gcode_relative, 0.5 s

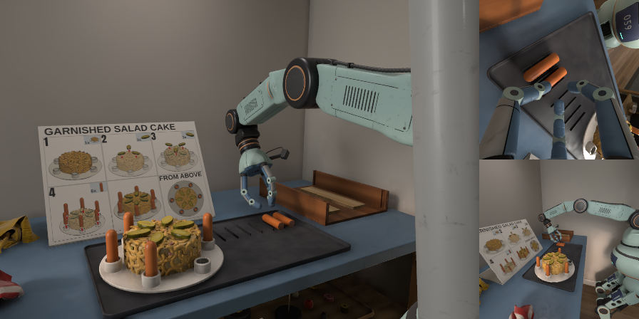R 528 -39 66, -58 1 -82, -41 86 30, 30, tips 0 -23 147, 20 12 147, -20 11 146. Base. Camera -219 473 352, 85 -49 -19, -49 -87 1

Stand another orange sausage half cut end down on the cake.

G91 G1 X1.5 Y-2.9 Z-5.8 A0.0 B0.0 C0.0 S29.0
M100 (thumb) 0.0 2.1 -0.4
M100 (index) -1.6 -1.2 -0.4
M100 (middle) 2.0 -1.1 -0.7
